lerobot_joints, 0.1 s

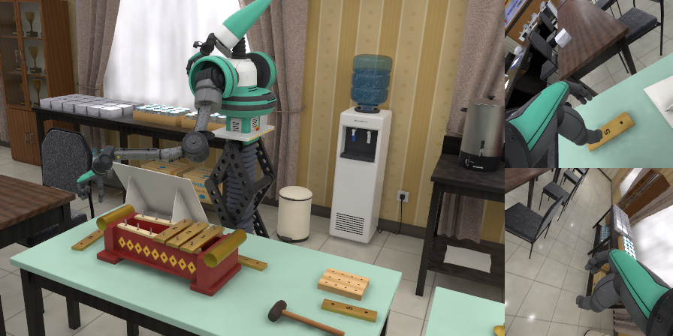R joints 45 63 -12 117 59 -102 38, 449 -346 566, 1 1 -100, 98 -19 1, 54, tips 15 12 125, 24 81 125, 7 81 126, -10 40 66, -21 39 59. L joints -19 36 28 88 54 -53 -24, 357 544 169, -1 0 -100, -100 -8 1, 62, tips 15 -8 124, 24 -85 126, 6 -85 125, -10 -40 66, -21 -39 60. Torso joints 423. Base. Camera -951 1819 867, 41 -86 -30, -90 -44 4
{"right_j1.pos": 44.6, "right_j2.pos": 63.1, "right_j3.pos": -11.7, "right_j4.pos": 116.9, "right_j5.pos": 59.0, "right_j6.pos": -102.0, "right_j7.pos": 37.5, "right_grip.pos": 56, "right_thumb_x.pos": 14.8, "right_thumb_y.pos": 12.4, "right_thumb_z.pos": 124.5, "right_index_x.pos": 23.6, "right_index_y.pos": 81.0, "right_index_z.pos": 125.4, "right_middle_x.pos": 6.5, "right_middle_y.pos": 81.1, "right_middle_z.pos": 125.7, "right_ring_x.pos": -9.7, "right_ring_y.pos": 40.3, "right_ring_z.pos": 65.9, "right_little_x.pos": -21.0, "right_little_y.pos": 39.5, "right_little_z.pos": 59.4, "left_j1.pos": -19.1, "left_j2.pos": 36.1, "left_j3.pos": 27.9, "left_j4.pos": 88.4, "left_j5.pos": 54.3, "left_j6.pos": -52.5, "left_j7.pos": -23.5, "left_grip.pos": 65, "left_thumb_x.pos": 15.1, "left_thumb_y.pos": -8.5, "left_thumb_z.pos": 124.4, "left_index_x.pos": 23.6, "left_index_y.pos": -85.4, "left_index_z.pos": 125.5, "left_middle_x.pos": 6.1, "left_middle_y.pos": -85.5, "left_middle_z.pos": 125.3, "left_ring_x.pos": -10.0, "left_ring_y.pos": -40.4, "left_ring_z.pos": 66.0, "left_little_x.pos": -21.0, "left_little_y.pos": -39.2, "left_little_z.pos": 59.7, "t1.pos": 423.1, "forward.pos": 0.0, "left.pos": 0.0, "turn_left.pos": 0.0}

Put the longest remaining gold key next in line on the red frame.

{"right_j1.pos": 44.7, "right_j2.pos": 63.1, "right_j3.pos": -11.8, "right_j4.pos": 116.9, "right_j5.pos": 58.9, "right_j6.pos": -102.0, "right_j7.pos": 37.5, "right_grip.pos": 55, "right_thumb_x.pos": 14.8, "right_thumb_y.pos": 12.6, "right_thumb_z.pos": 124.5, "right_index_x.pos": 23.4, "right_index_y.pos": 81.4, "right_index_z.pos": 125.4, "right_middle_x.pos": 6.5, "right_middle_y.pos": 81.6, "right_middle_z.pos": 125.7, "right_ring_x.pos": -9.8, "right_ring_y.pos": 40.2, "right_ring_z.pos": 65.4, "right_little_x.pos": -20.8, "right_little_y.pos": 39.5, "right_little_z.pos": 59.4, "left_j1.pos": -15.8, "left_j2.pos": 34.7, "left_j3.pos": 25.2, "left_j4.pos": 78.7, "left_j5.pos": 55.5, "left_j6.pos": -46.7, "left_j7.pos": -28.8, "left_grip.pos": 65, "left_thumb_x.pos": 15.1, "left_thumb_y.pos": -9.0, "left_thumb_z.pos": 124.4, "left_index_x.pos": 23.9, "left_index_y.pos": -85.9, "left_index_z.pos": 125.5, "left_middle_x.pos": 5.9, "left_middle_y.pos": -85.4, "left_middle_z.pos": 125.3, "left_ring_x.pos": -10.1, "left_ring_y.pos": -40.8, "left_ring_z.pos": 66.1, "left_little_x.pos": -20.6, "left_little_y.pos": -39.2, "left_little_z.pos": 59.7, "t1.pos": 423.1, "forward.pos": 0.0, "left.pos": 0.1, "turn_left.pos": 0.0}
